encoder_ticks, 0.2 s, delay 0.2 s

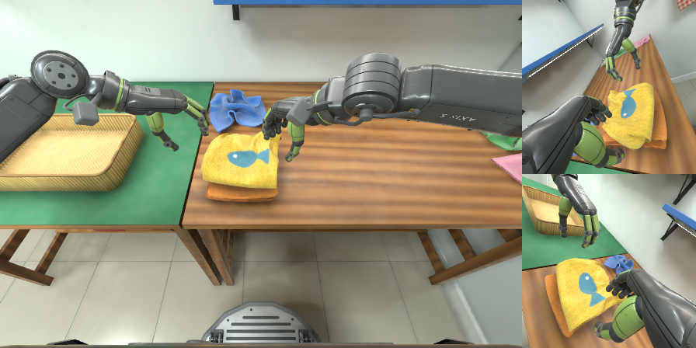R joints 100 44 -92 120 -109 55 -127, 447 -39 151, 0 17 -98, 82 56 10, 58, tips 15 11 124, 21 83 125, 4 83 125, -12 84 121, -27 85 109. L joints 66 58 -52 106 103 -63 -20, 469 160 152, 3 -25 -97, -45 86 -23, 58, tips 15 -10 125, 21 -83 125, 4 -83 125, -13 -83 121, -28 -86 109. Torso joints 308. Base. Head 0 52. Camera 98 1 490, 62 0 -78, 0 -100 0
3180,2546,1003,3417,810,2676,604,58,15,11,124,21,83,125,4,83,125,-12,84,121,-27,85,109,2794,2704,1456,3256,3223,1327,1819,58,15,-10,125,21,-83,125,4,-83,125,-13,-83,121,-28,-86,109,308,0,0,2048,2047,2634

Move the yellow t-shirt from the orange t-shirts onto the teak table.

3179,2526,1003,3433,783,2713,694,58,15,10,124,21,83,125,4,83,125,-13,84,121,-27,86,109,2829,2703,1414,3347,3068,1340,2102,58,15,-10,124,21,-84,125,4,-83,125,-13,-83,121,-28,-86,109,308,0,0,2048,2049,2634
